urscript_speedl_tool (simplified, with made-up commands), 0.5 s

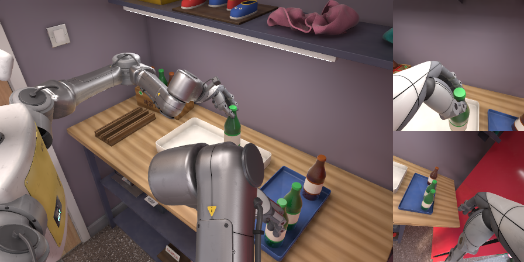R 73 479 324, 0 100 0, 94 0 35, 104, tips 9 -10 133, 25 112 135, 7 113 135, -11 113 131. L 112 538 832, 61 79 -10, -19 2 -98, 20, tips 16 -33 134, 25 -67 135, 6 -70 135, -12 -47 60. Base. Camera 1694, -1 60 80, 100 2 0

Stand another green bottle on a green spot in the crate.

right: speedl(in_tool([0.001, 0.000, 0.000, 0.00, 0.00, 0.00]), a=5)
right: rq_move(0)
right: set_thumb([0.000, 0.000, 0.000])
right: set_index([0.000, 0.000, 0.000])
right: set_middle([0.000, 0.000, 0.000])
right: set_ring([0.000, 0.000, 0.000])
left: speedl(in_tool([-0.124, -0.180, -0.088, 0.28, -0.02, -0.37]), a=5)
left: rq_move(244)
left: set_thumb([0.000, 0.000, 0.000])
left: set_index([0.000, 0.000, 0.000])
left: set_middle([0.000, 0.000, 0.000])
left: set_ring([0.000, 0.000, 0.000])
set_base([0.000, 0.000, 0.000])
